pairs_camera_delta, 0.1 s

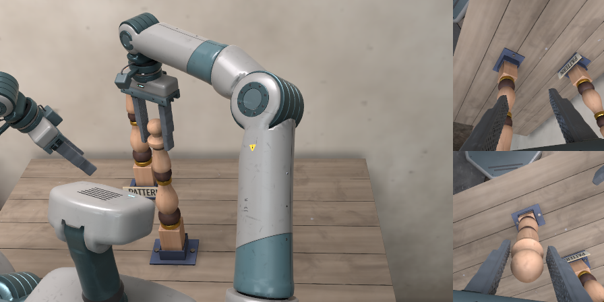R -158 -25 1272, 5 81 58, -83 -28 48, 56. L -328 23 1276, 46 52 72, -57 -46 68, 64. Base. Camera 1075, -5 -81 -58

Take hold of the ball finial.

R: position x=+0 y=-1 z=+0 rotation rx=-2.2 ry=-30.8 rz=-22.2 | L: position x=+0 y=+0 z=+0 rotation rx=+0.0 ry=+0.1 rz=+0.0 | base forward=+0 left=+0 turn_left=+0.0
